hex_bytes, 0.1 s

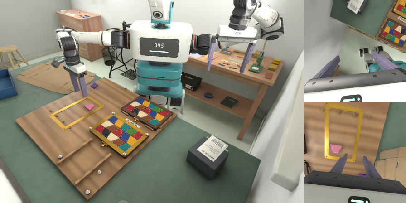R -367 541 775, 0 100 0, -77 0 64, 63. L 316 342 682, 0 100 0, -99 0 12, 128. Base. Camera 602, 1 61 79, 100 -2 0

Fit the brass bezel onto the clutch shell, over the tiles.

8027F9801800800800C61800800800800800800000800800800
